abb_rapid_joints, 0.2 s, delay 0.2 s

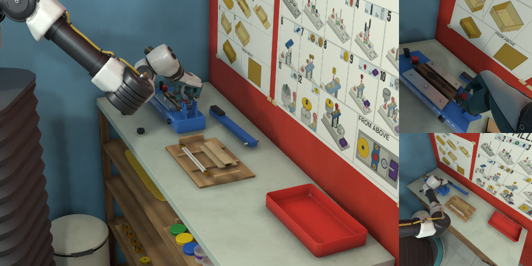R joints -12 49 100 15 -55 70, 423 -523 88, 19 8 -98, 67 -73 7, 3, tips 16 35 124, 16 60 125, 7 45 62, -10 43 56, -22 42 51. Torso joints 431. Base. Camera -1475 -768 859, 90 9 -42, 10 -99 0
MoveAbsJ [-11.8,49.3,99.5,14.7,-55.0,70.3], vmax, fine, tool0;
g_MoveTo 2.8;
Set_thumb [16.4,34.5,123.9];
Set_index [15.6,59.7,125.4];
Set_middle [6.7,44.9,62.2];
Set_ring [-10.2,43.2,55.9];
Set_little [-22.3,42.2,51.0];
Set_torso [431.0];
Set_base [0.0,0.0,0.0];

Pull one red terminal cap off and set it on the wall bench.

MoveAbsJ [-19.7,57.4,108.0,14.9,-57.1,80.5], vmax, fine, tool0;
g_MoveTo 0.0;
Set_thumb [17.4,49.0,119.0];
Set_index [17.7,46.5,120.3];
Set_middle [6.6,44.9,63.0];
Set_ring [-10.2,43.0,56.2];
Set_little [-22.0,42.3,51.0];
Set_base [0.0,0.1,0.0];
